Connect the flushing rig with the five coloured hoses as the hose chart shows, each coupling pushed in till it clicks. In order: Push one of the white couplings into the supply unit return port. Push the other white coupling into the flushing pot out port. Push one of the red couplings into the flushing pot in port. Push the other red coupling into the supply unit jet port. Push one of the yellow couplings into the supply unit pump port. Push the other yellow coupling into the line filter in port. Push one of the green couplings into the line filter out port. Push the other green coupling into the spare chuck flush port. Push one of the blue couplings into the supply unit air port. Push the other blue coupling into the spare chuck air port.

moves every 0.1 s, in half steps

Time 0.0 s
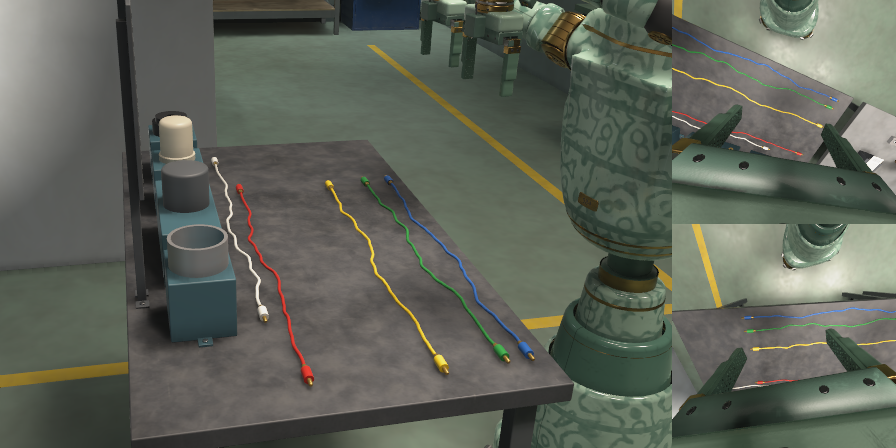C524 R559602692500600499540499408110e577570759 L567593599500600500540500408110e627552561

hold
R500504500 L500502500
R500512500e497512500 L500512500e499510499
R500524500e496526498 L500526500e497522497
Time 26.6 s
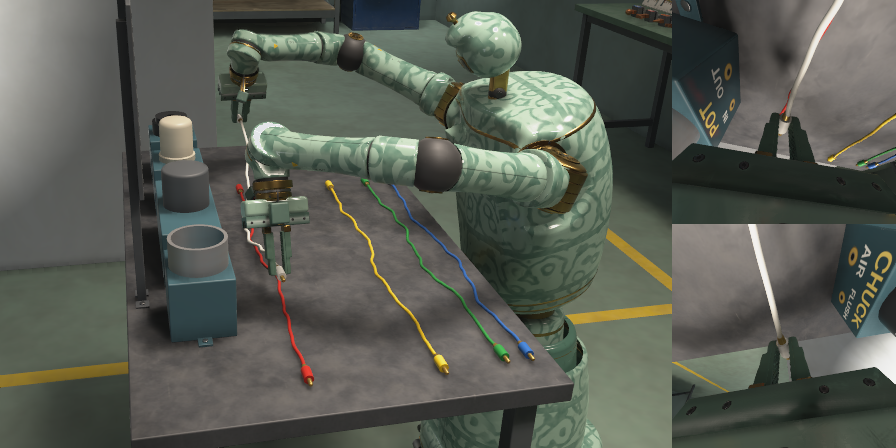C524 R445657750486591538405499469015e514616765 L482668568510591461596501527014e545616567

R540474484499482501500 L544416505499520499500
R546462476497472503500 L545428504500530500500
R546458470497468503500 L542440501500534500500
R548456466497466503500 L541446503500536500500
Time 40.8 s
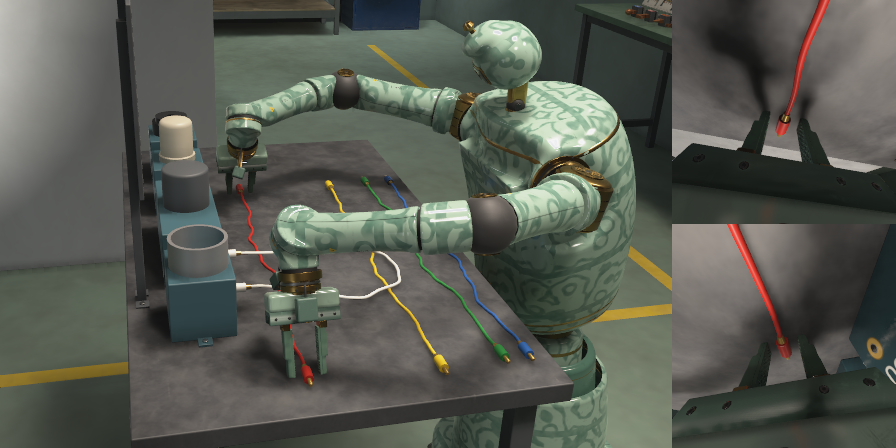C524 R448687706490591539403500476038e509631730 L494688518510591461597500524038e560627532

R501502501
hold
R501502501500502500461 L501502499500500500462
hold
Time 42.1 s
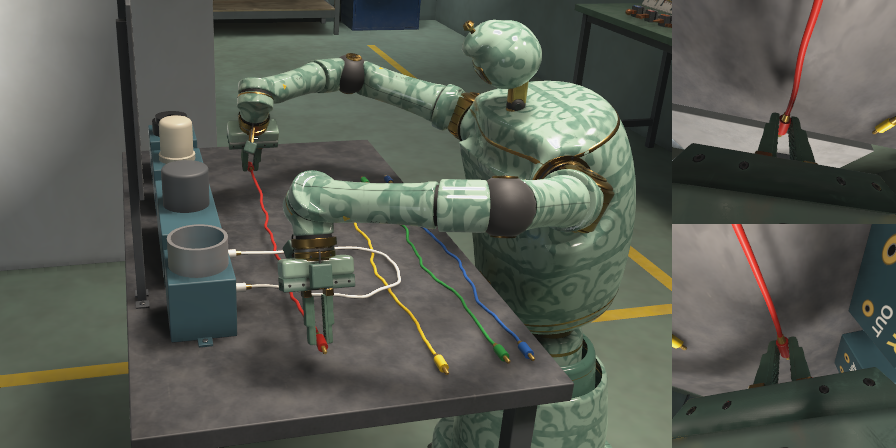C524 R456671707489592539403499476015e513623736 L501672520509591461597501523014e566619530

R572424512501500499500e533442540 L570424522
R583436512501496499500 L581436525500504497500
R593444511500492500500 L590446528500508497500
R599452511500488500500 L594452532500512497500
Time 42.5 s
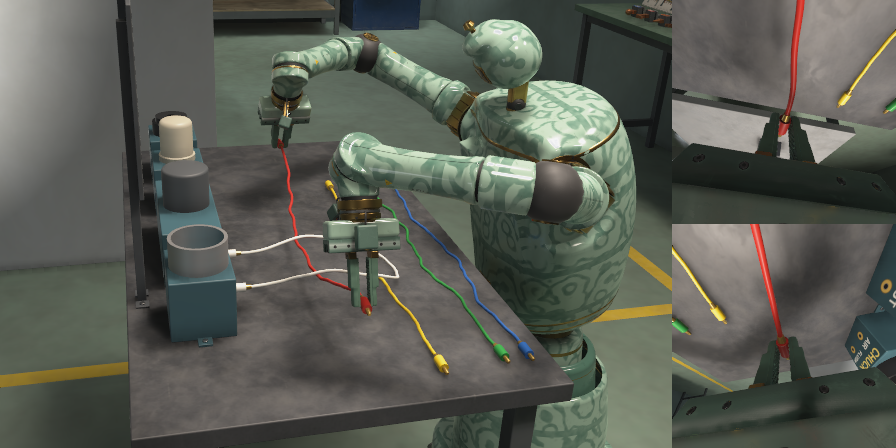C524 R474658709486591538404498471015e521613746 L518659526507591460598501519014e580610524

R600458510500486500500e551464548 L594458532500514497500
R600462507500482500500 L594462532500518497500
R599464503500480500500 L592464534500520497500
R596464497500474500500 L588462538500526494500e563500488
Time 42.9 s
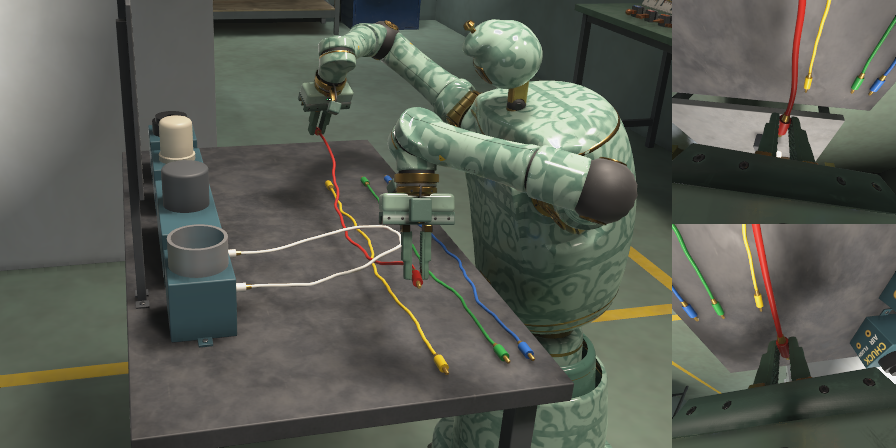C524 R495650710479591536410496457015e532607756 L538651533501591459600500504014e597607520

R587462490499470501500 L575462539500530494500e553506489
R554462473497466503500 L540464534502534496500e528498498
R514464457497464503500 L499464525500536494500e503486506
R469468441497464500500 L453468514499536496500
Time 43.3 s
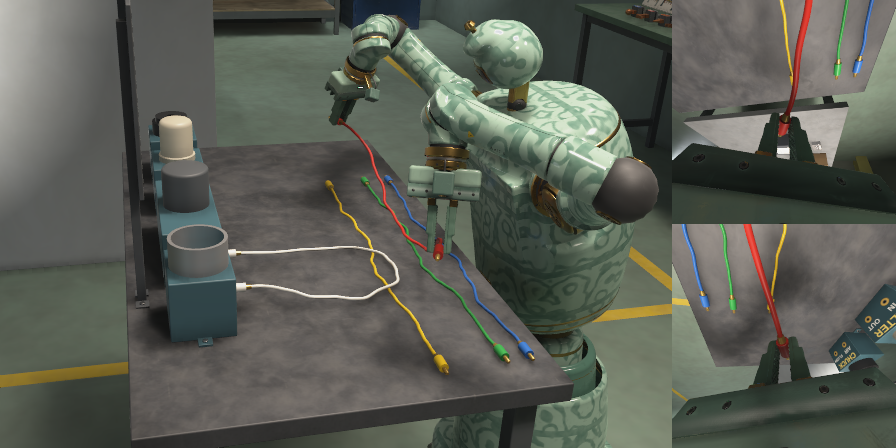C524 R504642703469591528424493436015e537603758 L543643540493591460597497478014e604607519

R440472433496464501500 L422472508500536497500
R426476427496464504500e460496452 L406476506500536500500
R426480424496464504500 L405480505500536500500
R433488423496464504500 L412486509500536500500
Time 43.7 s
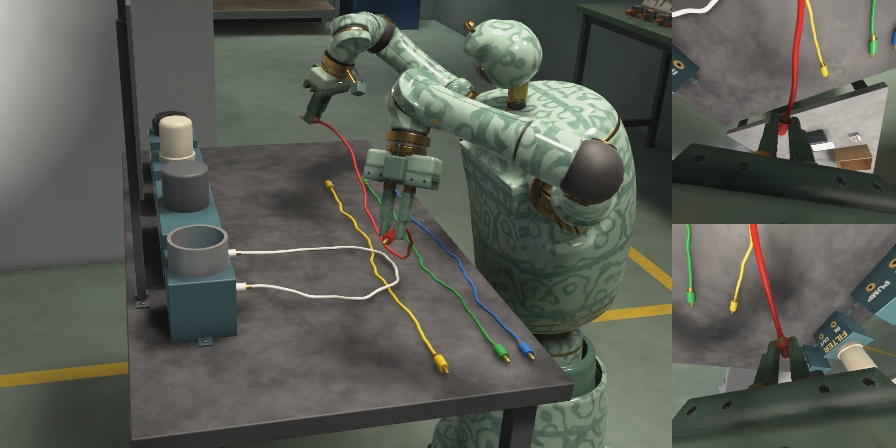C524 R488637687462591516443491418015e529601748 L523638541485592463588495453014e593602523

R444494426494464506500 L422494513499536501500
R458500430493462504500 L436502520499538501500
R469508433493462504500 L448508524499538499500
R476514431494462503500 L454514527499538499500
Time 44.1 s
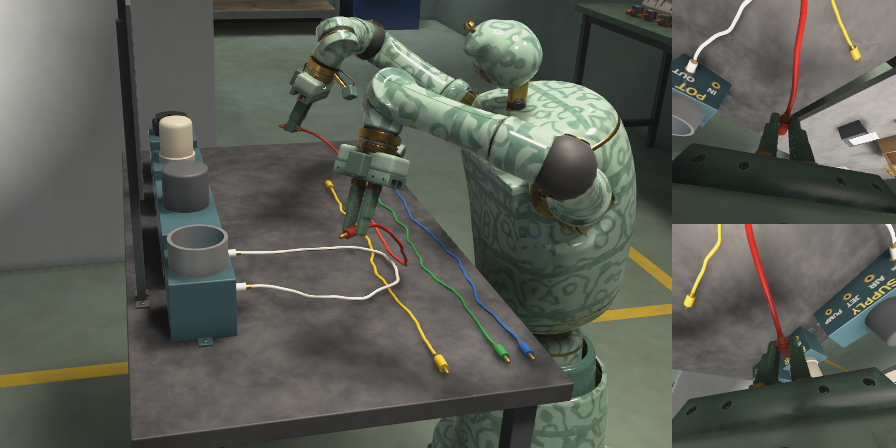C524 R479638672457590502468487406015e522603740 L510639545476591467572493430014e584602527

R479520432493462501500 L457520530500538500500
R481524433493464501500 L457524530500538500500
R481530430493464501500 L454530533500536500500
R472540427494464500500 L445540532499536501500
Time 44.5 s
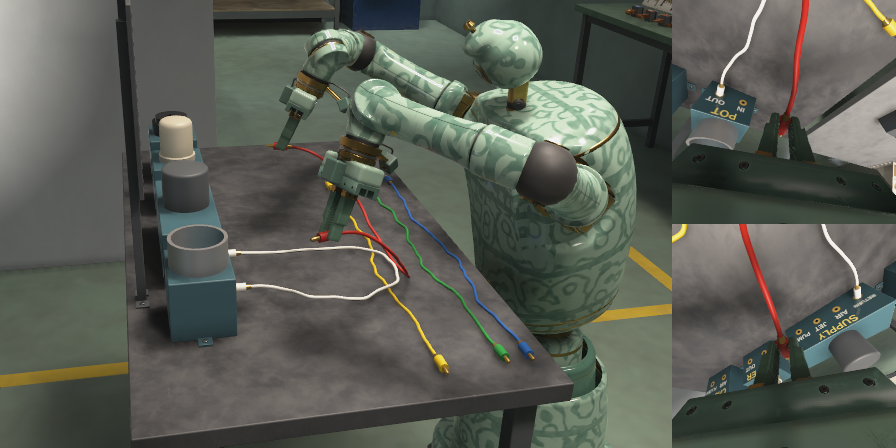C524 R475643659458590489491483402015e517608733 L501644551470591473553493415015e578605528

R462552425494466500500 L438552531499534501500
R459564431496470501500 L437566529500530500500
R459574439496476501500 L438576525500524500500
R459582448496480501500 L444584520499518501500
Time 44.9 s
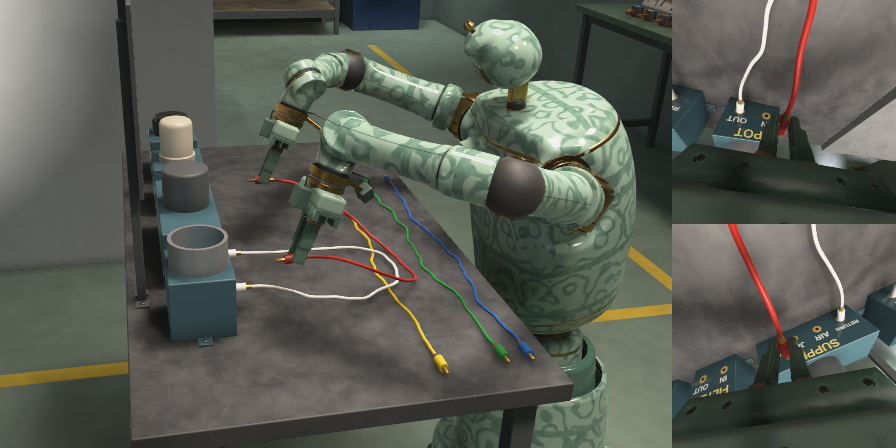C524 R465659643463590477514481403015e511618724 L486660558465591480531491405014e568612531

R459586456496484501500 L449588516499516501500
R466580467496490501500 L457580513501512501500
R471566475497492500500 L466568510501508501500
R478550482 L476550506
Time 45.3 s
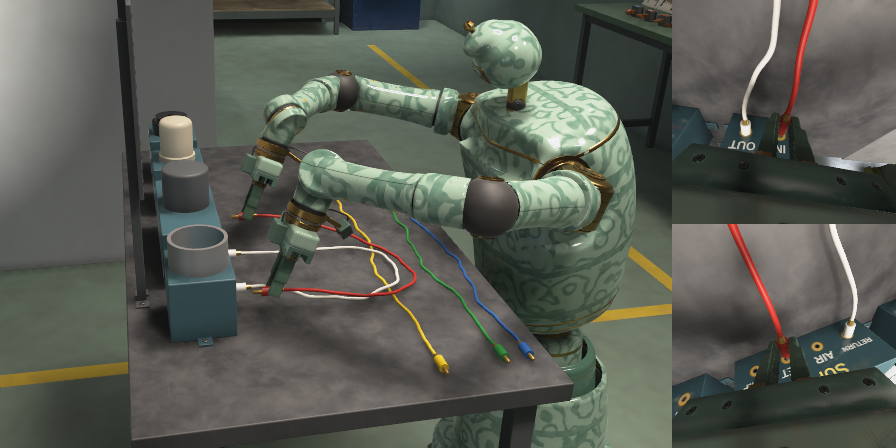C524 R458673636465589472522479405015e507628718 L477675560463591483524491403014e560621534

R486536488499498501500 L482536504499502501500
R493520496 L490520501
R499504499
L503498500
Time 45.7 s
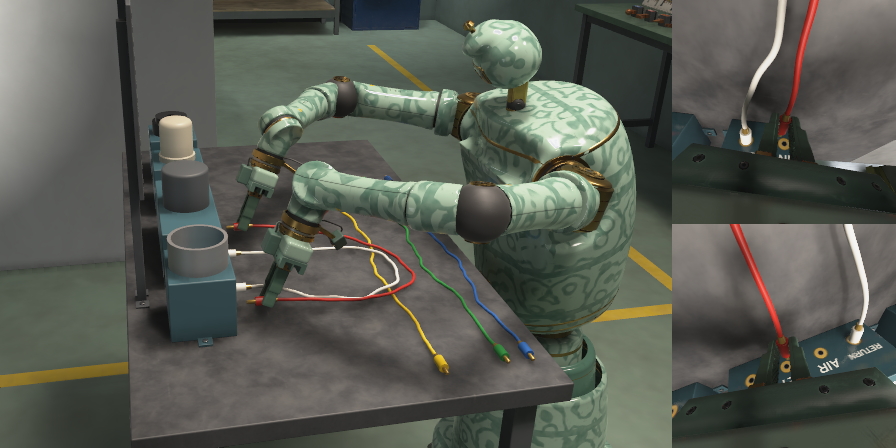C524 R456678635465589471523478405015e506632716 L475680561462591482523491403014e558624535

hold
hold
hold
R490500504 L495498491
R480500505 L488496481
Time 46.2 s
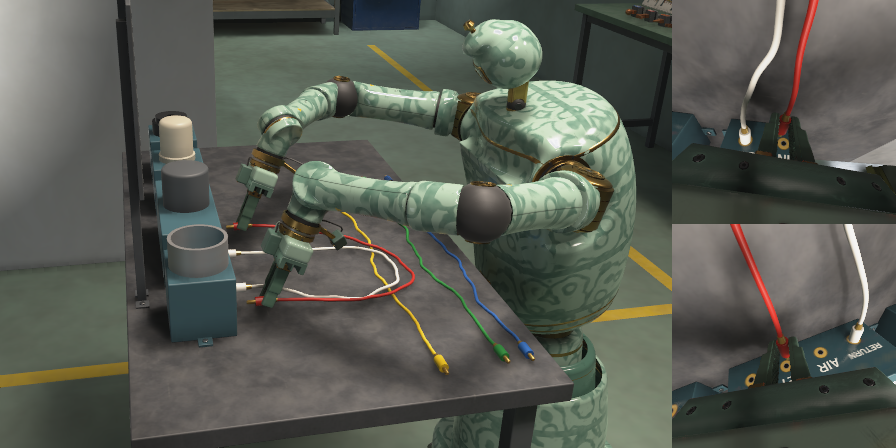C524 R455678635465589472523479405015e506632716 L474680560462591482523491403014e558624535

R479502504 L486498483
R483500502 L488498490
R491498503 L493498496
hold
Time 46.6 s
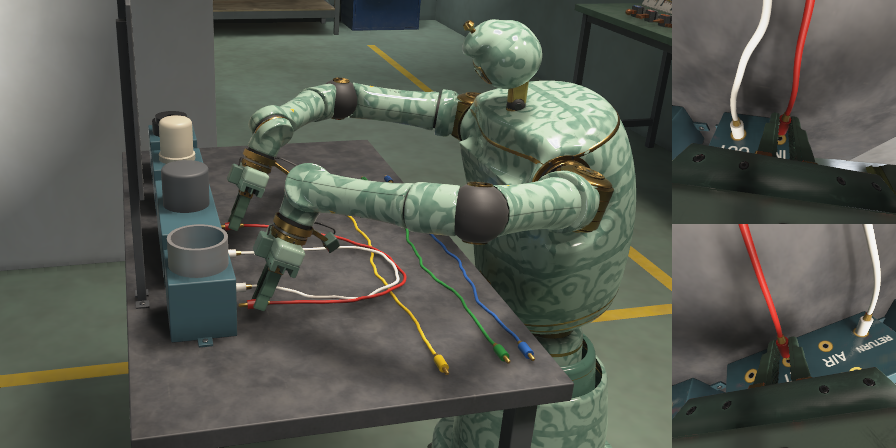C524 R451679636465589471523478405015e506632714 L471680557463591482523491403014e557624536

hold
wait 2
R496498498 L496496498
R489498497 L490496495
R486500497 L485498495
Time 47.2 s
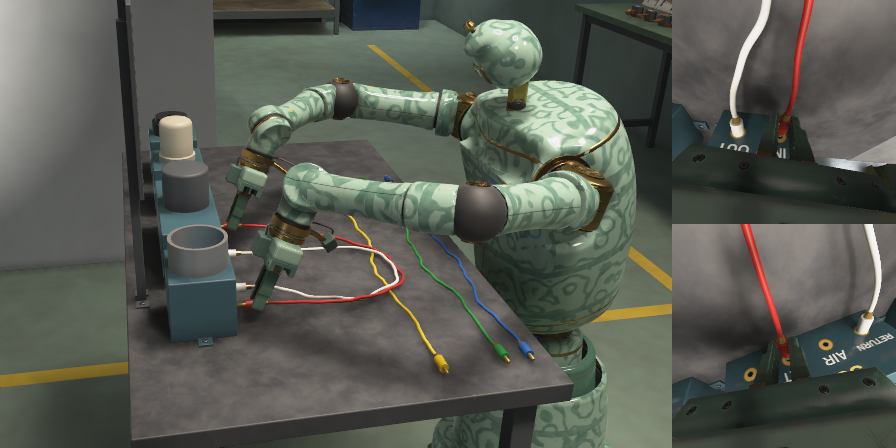C524 R450679635465589472522478405015e506632713 L470680556462591482523491403014e557624536

R485500495 L485498495
R482498495 L483496497
R479498495 L477498497
R472498494 L472498494
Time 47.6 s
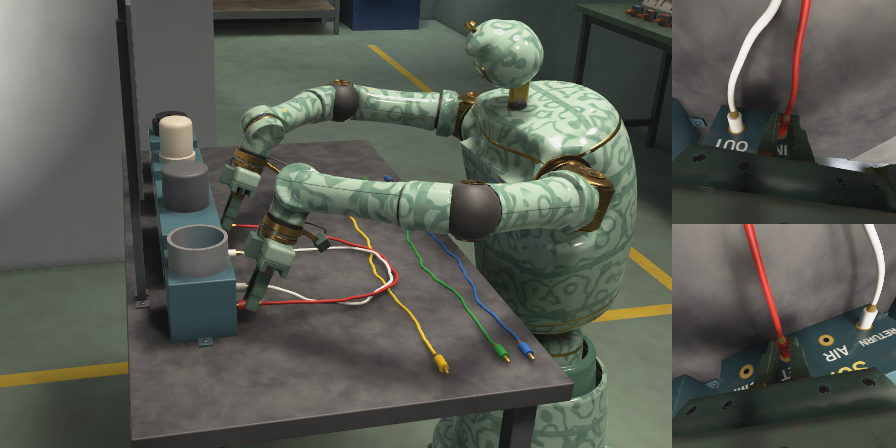C524 R447679635466590472522478405015e506633710 L468680556464592482524491403014e554625539

R469500494 L469498494
R471500492 L471498492500502506500
L479498495
hold
hold
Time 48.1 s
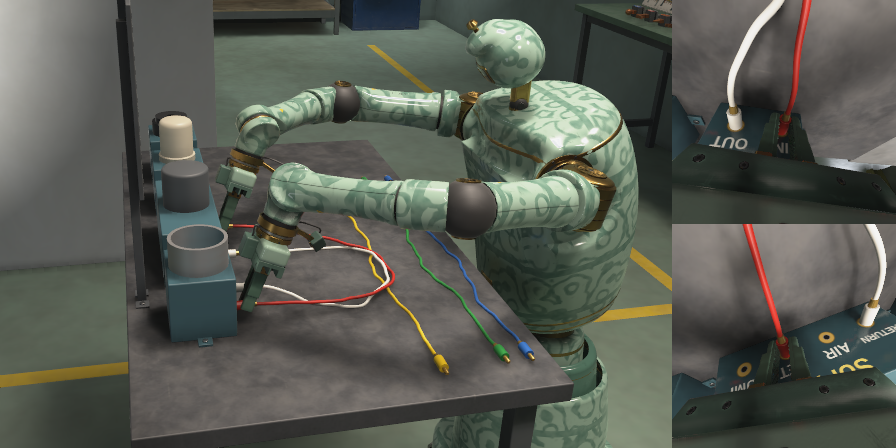C524 R446679634467590472522479405015e506633708 L466680555465592483524491403014e553625541

R492500500 L492498500
R501500501 L501498501
R504498502 L504498502
hold
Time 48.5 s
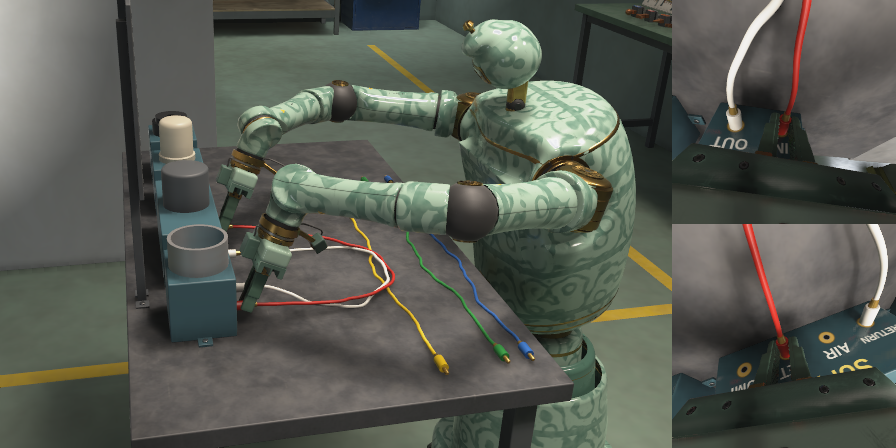C524 R446679634465589471523478405015e506633710 L466680555463591483523491403014e554625539

hold
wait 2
R504498502 L504496502
hold
hold
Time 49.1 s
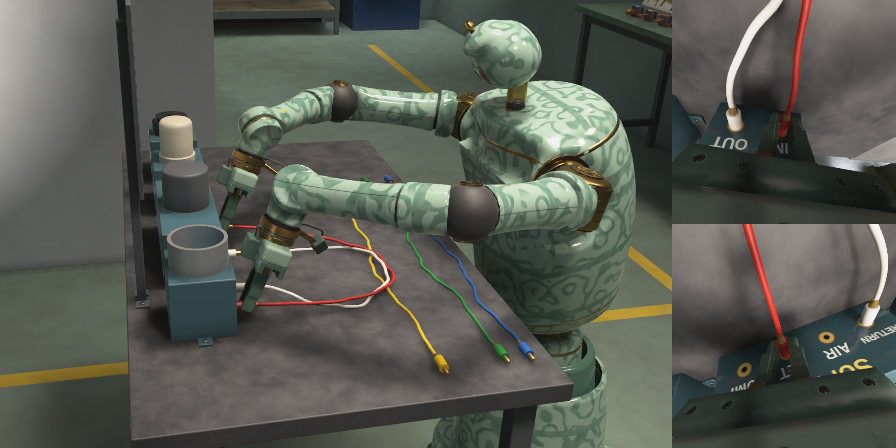C524 R446679634465589471523478405015e506633710 L466680555462591483523491403014e554625538

R503498500 L501494501
R500498500501500499523 L501496501500500500524
L499496501
hold
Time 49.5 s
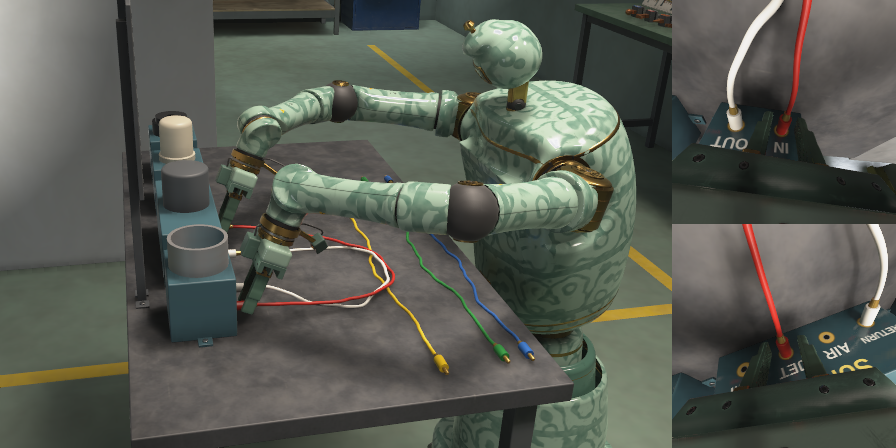C524 R446679634465589472522479405038e506632709 L466680555462591483523491403039e554625539

hold
R503494500 L503494500
R514474503 L511474500
R525450509500502500500 L521452499500498500500
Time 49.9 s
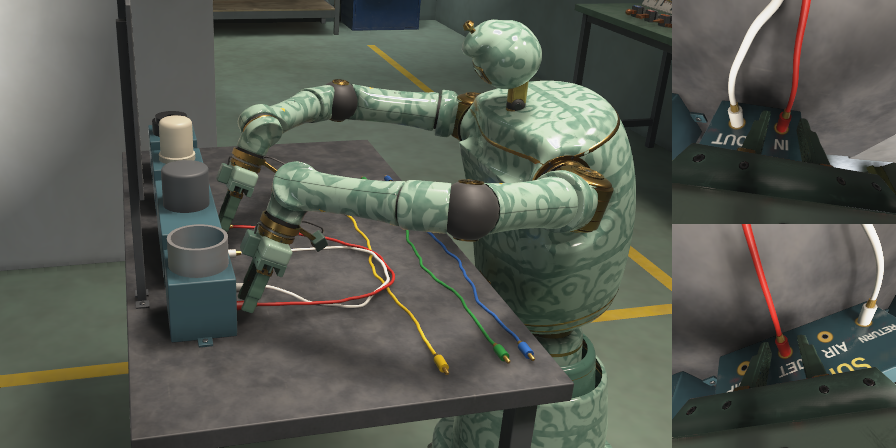C524 R447677634465589472523479405038e506631710 L467678555462591483523491403038e555624538

R538440525501514501500 L543440490500486500500
R546444539504526502500 L563444476501474501500
R545466548504532502500 L572466465501466501500
R544490549506536500500 L573488458501464499500
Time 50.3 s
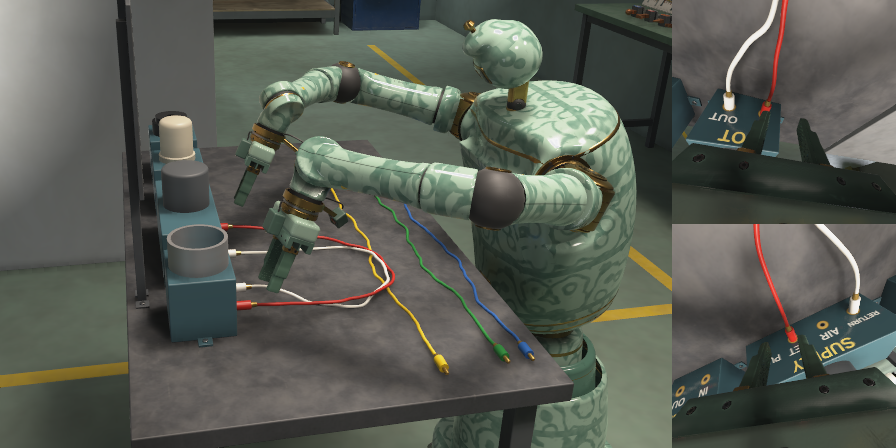C524 R456666642460589479507481402038e508623718 L478667551464591477539492408038e563617533

R542504553506538497500 L571500455501462499500
R542502553506540497500 L571502455503460500500
R547500552506538500500 L572500457503460500500
R548502554507538499500 L573500455500460500500
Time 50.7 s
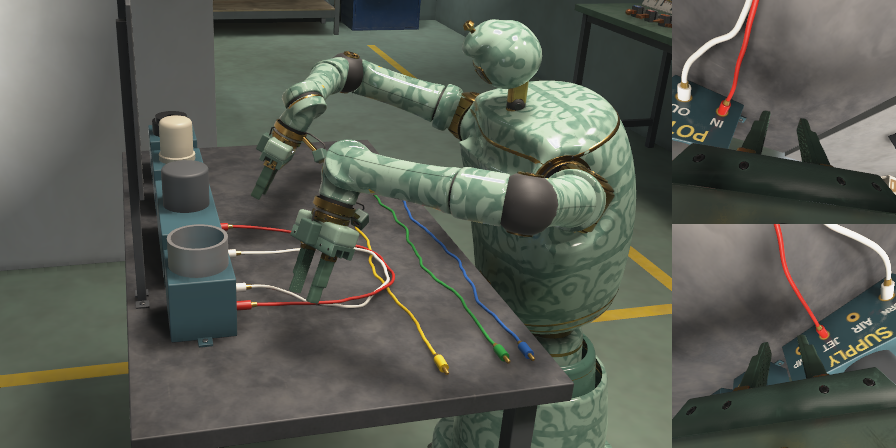C524 R465667653457590495479484403038e510619725 L493667541472591470563494423038e574616525

R548504554506538497500 L573500458500462500500
R548504554506540497500 L573502458501460501500
R548502554506540497500 L573502455501460501500
R550502552506538497500 L573502455503460500500
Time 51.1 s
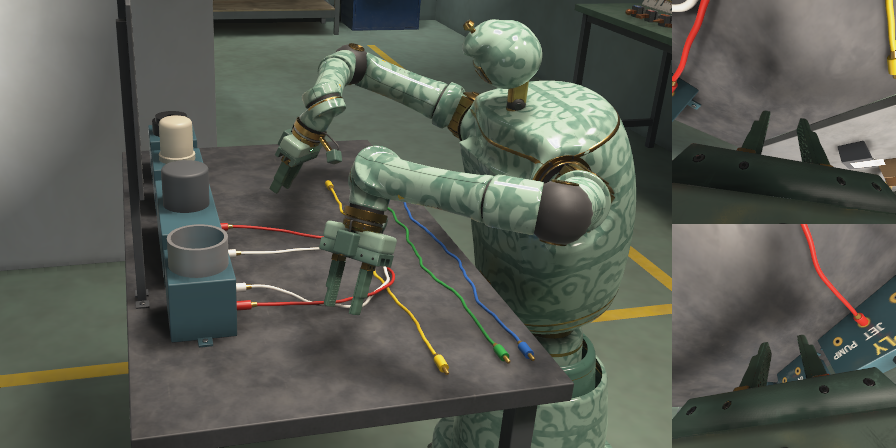C524 R475667664459590510452488413038e513615729 L509667532480591464583496444038e585617520

R550502552504538496500 L573500458501460499500
R550502552506540494500 L573500458500460500500
R551502554506540494500 L573500458501460501500
R551502551504538496503 L573502458501462501500
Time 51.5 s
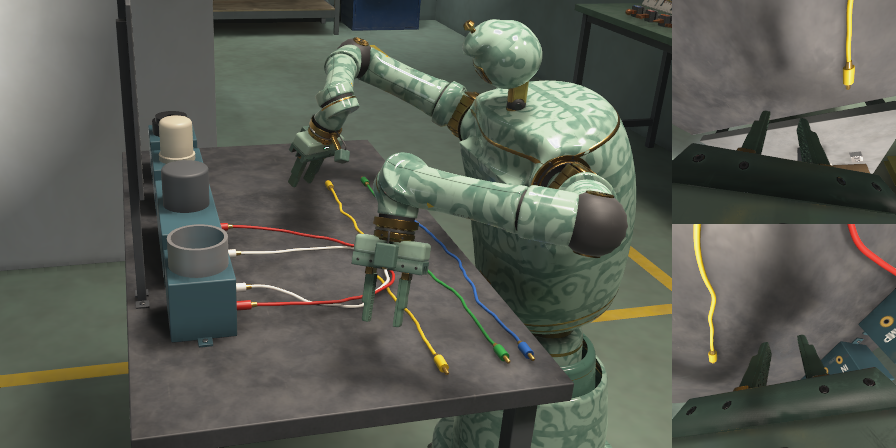C524 R486668675466591524429492430038e515613734 L524667523490591461595498470038e596619516

R552502552504538496500 L573502458499460501500
R552502552504538496500e509504524 L573500458499460501500
R551502551503540494500 L573500458500460500500
R550502549504538493500 L572500459500462500500
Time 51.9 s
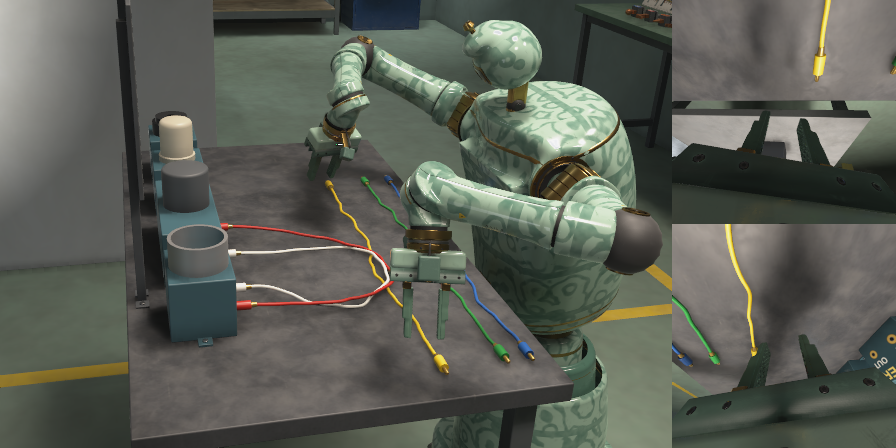C524 R497669686477591533412495452041e517613739 L540668514500591460600499498038e608624513

R547500544503534494500 L565500464500466500500
R541502538502530496500 L555500470500470500500
R530502529502522496500 L542500477499476499500
R521500519503516497500 L529500484497484500500
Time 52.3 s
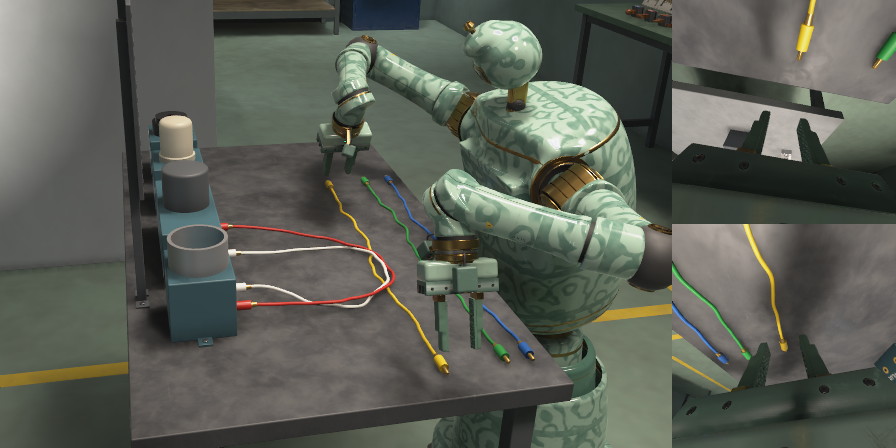C524 R506669694488592538404499472041e520614745 L552668507508592461598500520038e616630512

R511500509 L517502492499492499500
hold
R501500501 L501498499500498500500
L500498500
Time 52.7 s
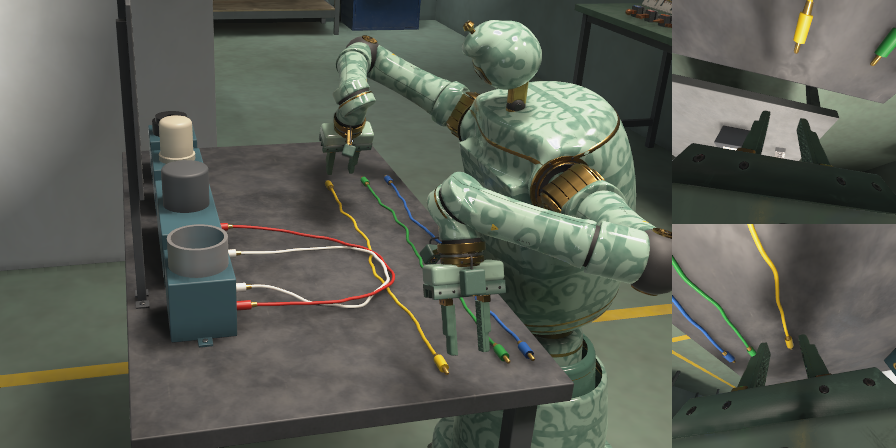C524 R507669695489591540403499475041e520614745 L554668506510591461597500523038e618631512

hold
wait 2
R499500501 L500500500
R497500500
L500500500
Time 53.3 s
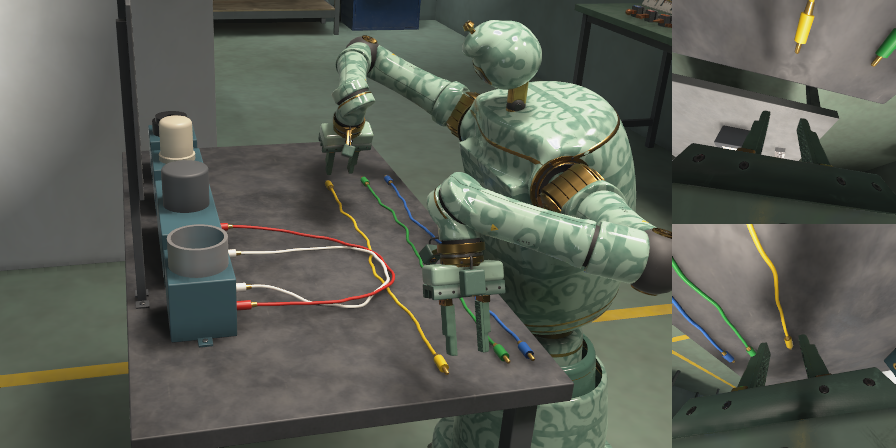C524 R507669695489591540403499475041e520614745 L553668506510591461597500524038e617631512

hold
hold
hold
B500491500
B501475500
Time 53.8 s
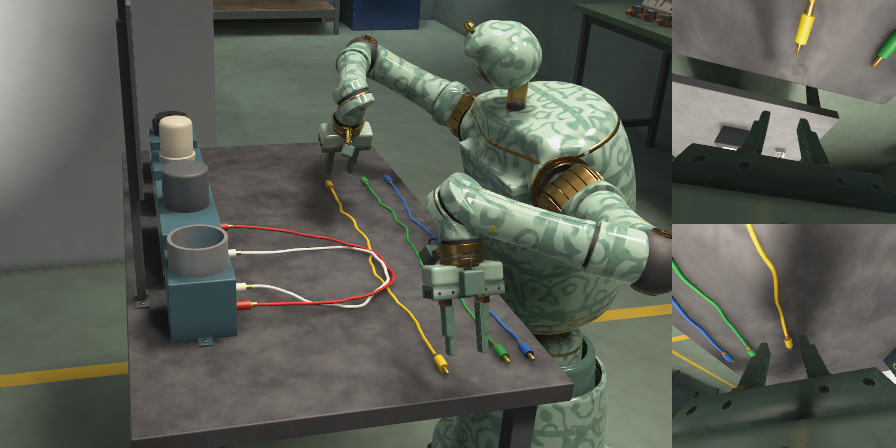C524 R506669696489591540403499475041e520614747 L553669507509592461597500524038e617631513

R500502508499502499500 B502462501
B502457500
B501461500
B500472501
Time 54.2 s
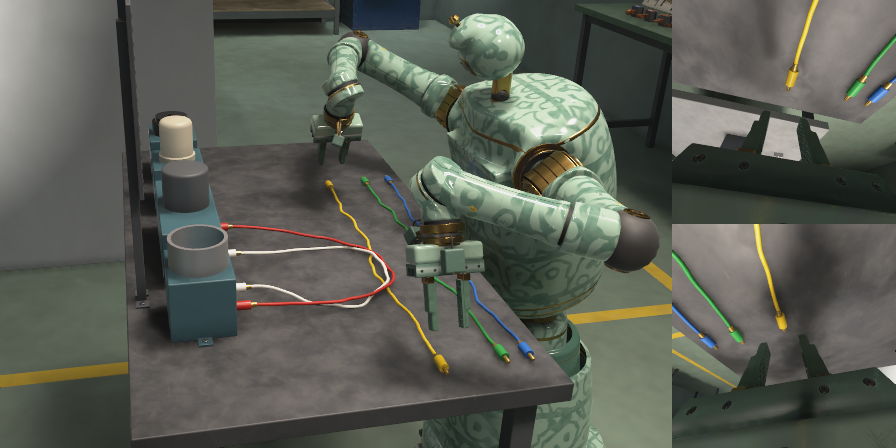C524 R501670713490591539403500476041e515614763 L548668524510591460597500524038e613631530

hold
hold
hold
hold
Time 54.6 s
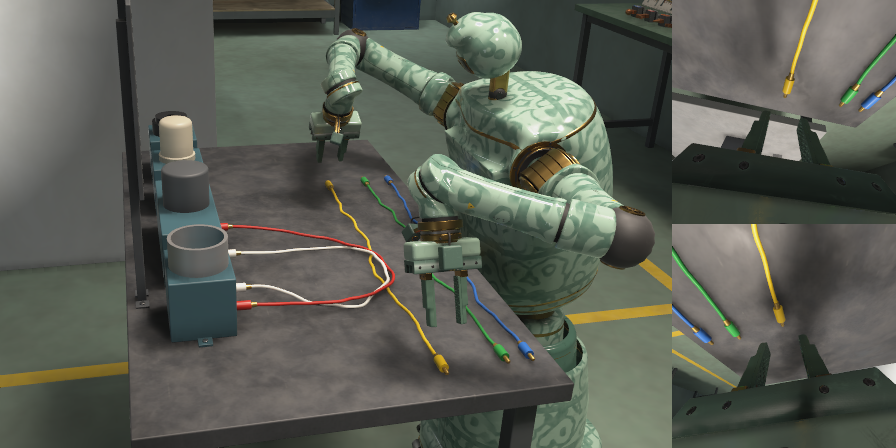C524 R501669715490591540403500476041e514614766 L548669526510591461597500524038e612631533

hold
hold
hold
hold
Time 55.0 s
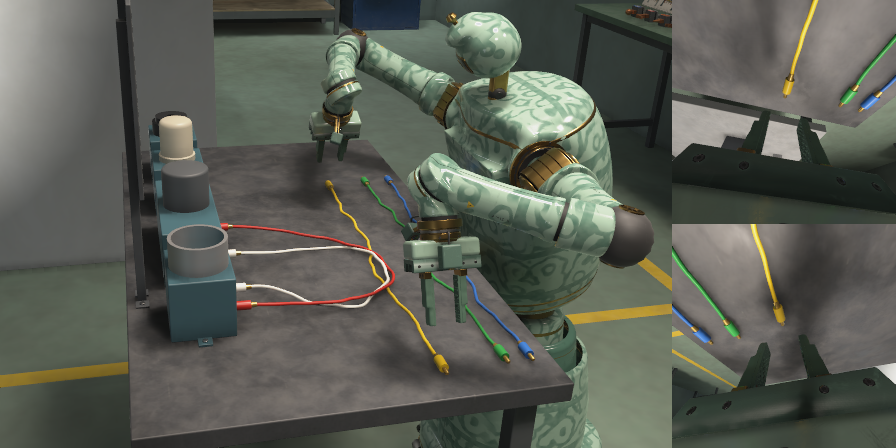C524 R501670716490591540403500476041e514614766 L548668527510591461597500524038e612631533

hold
R503514500 L500516503
R503530497 L500534506
R503548497500502500500 L498554507
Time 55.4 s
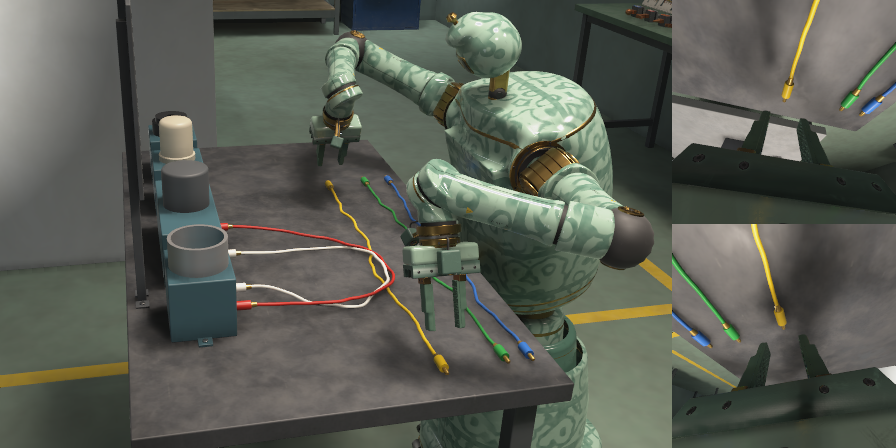C524 R501673715490591540403500476041e514616765 L548672527510591461597500524038e612632532

R504558499 L500564506
R503552500 L501558504
R501538499 L501544504500502500500
R503528500 L501532504
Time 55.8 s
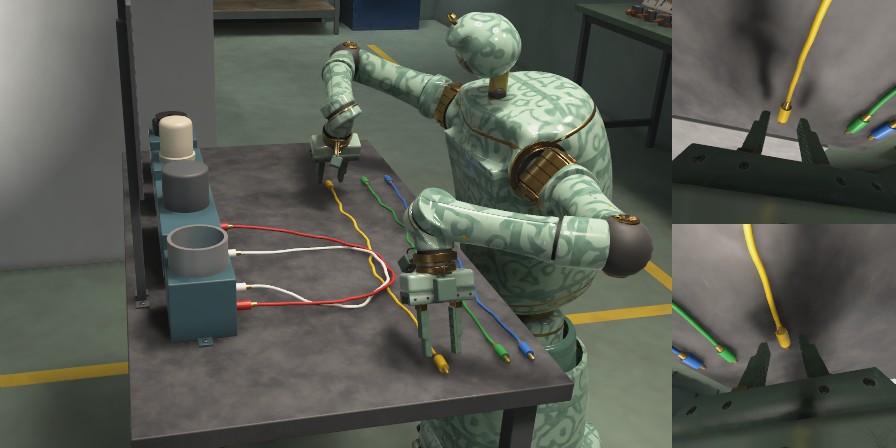C524 R502684715491591540403500477041e511623764 L548684528510591460597500524038e612635532

R501522501 L501524501
R500516500 L500516500
R500508500 L500510500
hold
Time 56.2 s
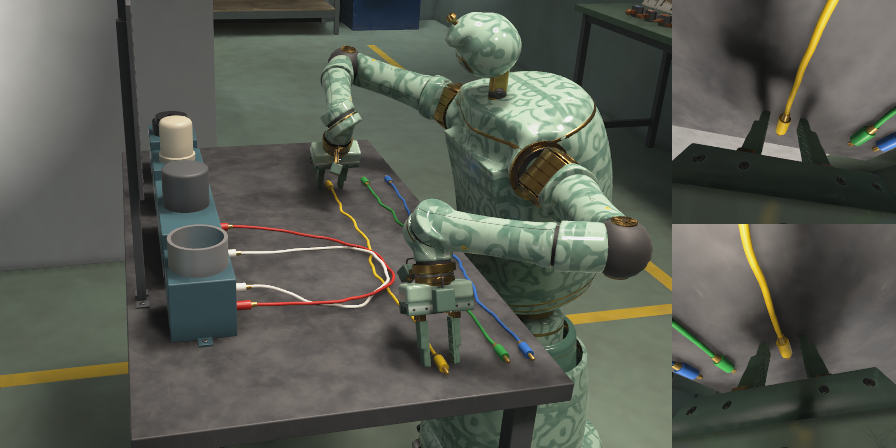C524 R501687715490591540403500477041e510625764 L548688528510591460597500524038e612635532

hold
R501502501499500499460 L501502499500500500462
hold
hold
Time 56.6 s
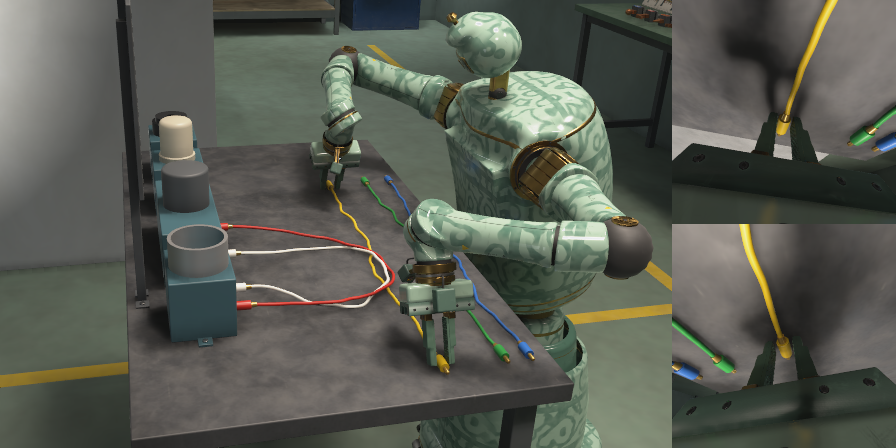C524 R502687715490592539403499477015e511625765 L548688528510591460597500524015e612636532

L500502500
hold
hold
R501476499500498500500 L500478500501502501500
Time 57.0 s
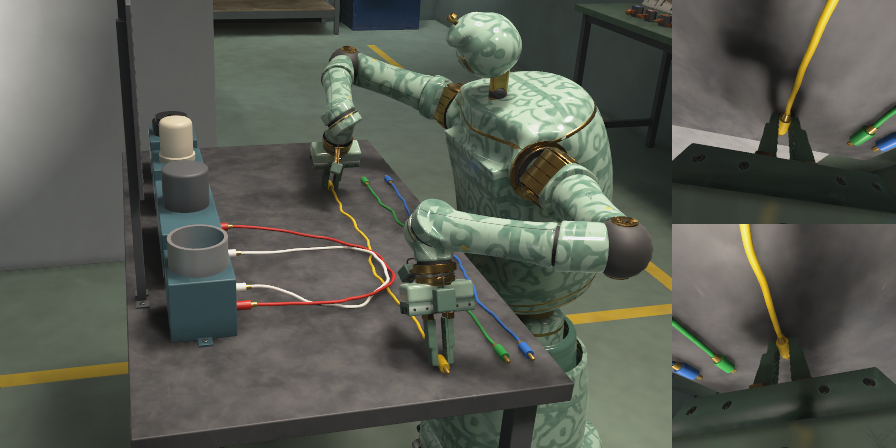C524 R502687715491592539403500477015e511625765 L548688528510591460597500523014e612636532

R500448497500496500500 L500450500501504501500
R503416497501492501500 L501420501499508501500
R504396499503488500500 L503402506499512501500
R503390500501484499500 L500394514499516501500
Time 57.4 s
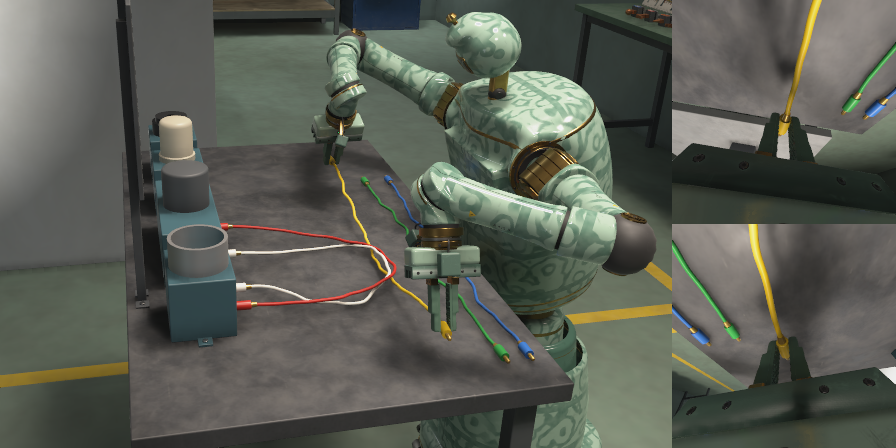C524 R502668714487591539405500469015e514614765 L548670529505591460599502516014e614634532

R504394504501478499500 L498396527500522503500
R507406510500474500500 L493404551500528503500
R511418512500472500500 L490416570498530504500
R507430510500470500500 L485426583498530504500
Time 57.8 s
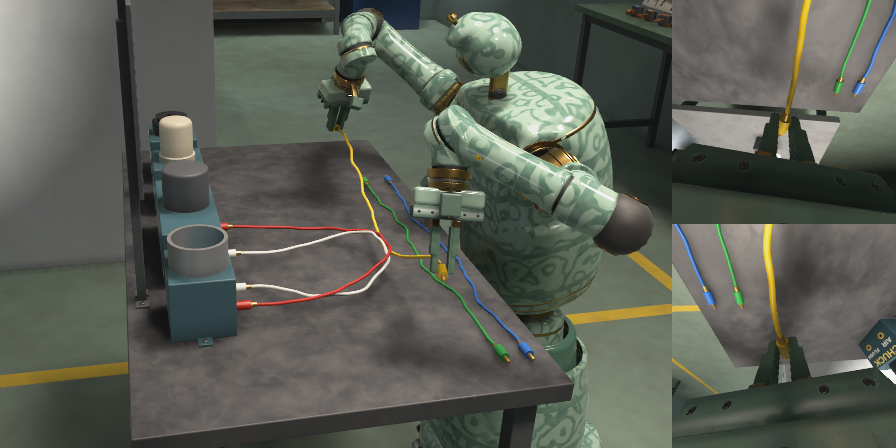C524 R504648716480592535413500451015e523601768 L546650541493591459600505495014e611626533

R503438506501468499500e531472512 L478434590501532504500
R492444500503470500500e522478506 L466444592503530503500
R478448494501472501500 L454450591503528503500
R465456489500474500500 L442454588501528504500
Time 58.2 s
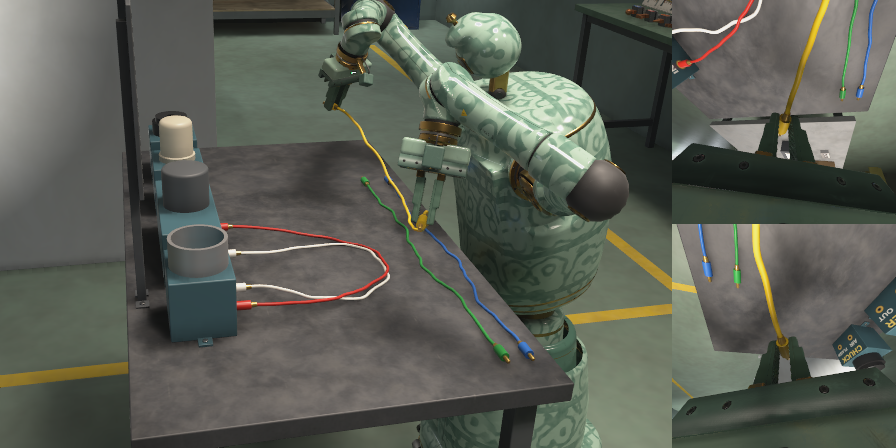C524 R501636716472591530426500432015e529596770 L537638560482591462596508474014e601614536

R459460486500476500500 L434458587501526504500
R455464485500478500500 L430464586503524503500
R451470483500478500500 L426468584503524503500
R448474483499476501500 L424474586503524506500
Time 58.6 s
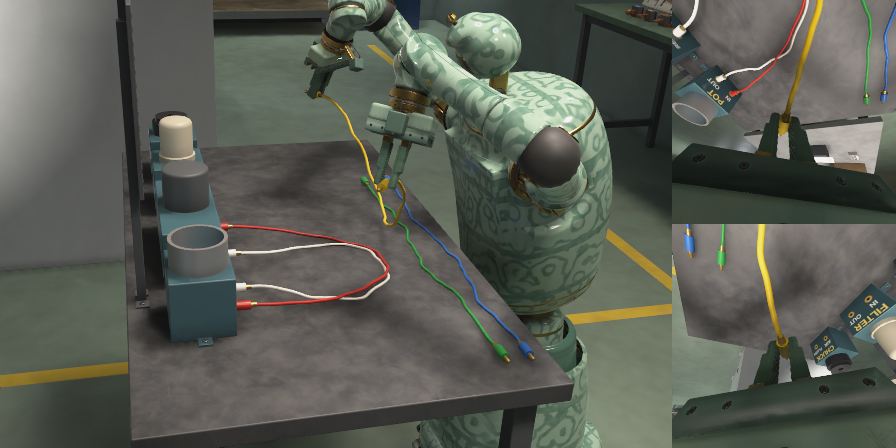C524 R490629712468592525439501421015e529593767 L522630579474591467590510458014e584604544

R451480483499476501500 L424482586503526506500
R452490482499474501500 L425490590504528504500
R455498482501472501500 L425498593504528504500
R458506482500470500500 L428506593504530504500
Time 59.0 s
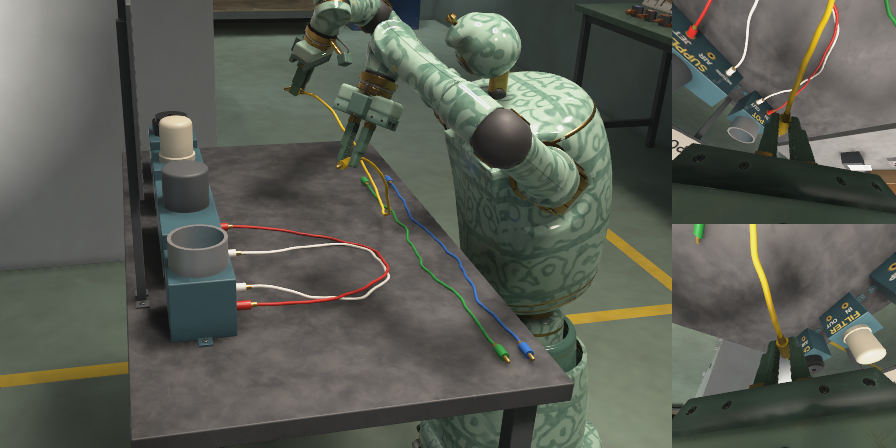C524 R480627708464591518456501410015e527593764 L506629598466591475580513441014e567601555

R461512482499470501500 L431512596504534504500e425518549
R462520481499470501500 L434520596506534506500
R464526479500468500500 L432526594506532506500
R462530478500468500500 L432530594504532504500
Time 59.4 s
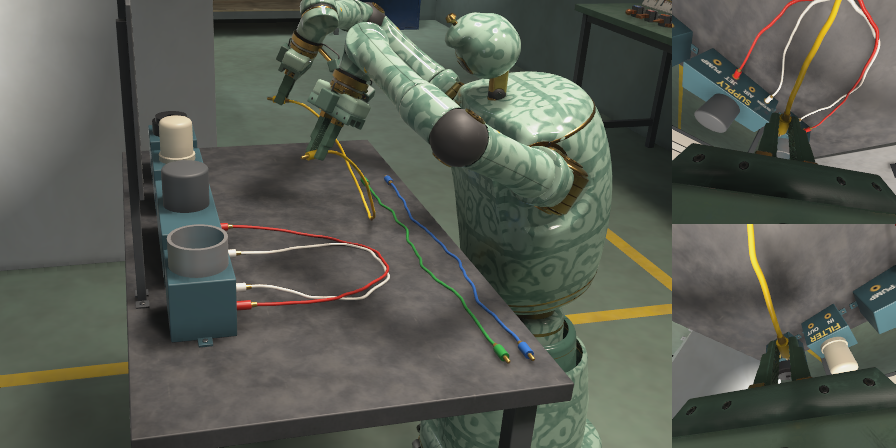C524 R471632704461591509479501402015e523597763 L491633618459590486563517424014e552605566

R462532478499468501500 L434534593504532504500
R461538476499470501500 L434540587507532504500
R458544473497472500500 L433546583507530504500
R457554469499474499500 L430554577506528503500e452552554
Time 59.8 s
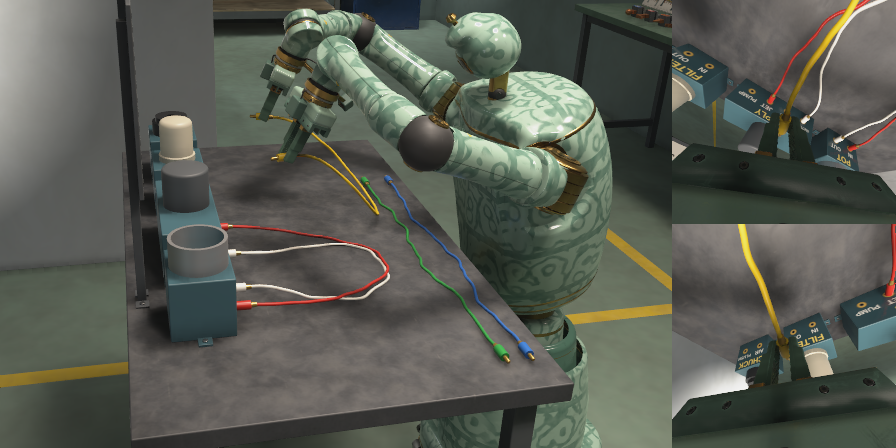C524 R462641699460592500501500400015e518603762 L477642636455590499544521413014e541611577

R458562468500476500500 L430560569504524502500e456560553
R458572465499480501500 L435572559504520502500e463558549
R461580462499484501500 L441582551504518504500e471562539
R464588462499486501500 L445590544504516504500e473564539
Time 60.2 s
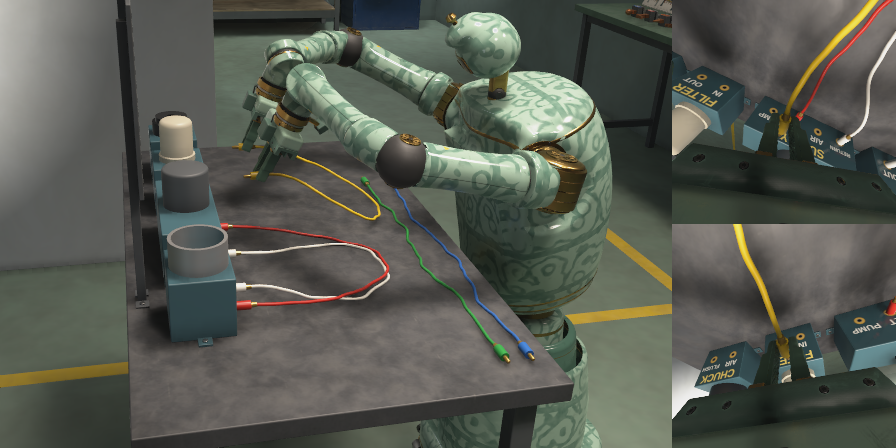C524 R452658691460592494515500401015e511612757 L463658648455589507531523408014e533624588

R467590462499486501500 L450590537503514503500e479564539
R474582467499490501500 L457582530501512501500
R478572471499492501500 L464574523501508501500
R484554477 L474556516501504501500
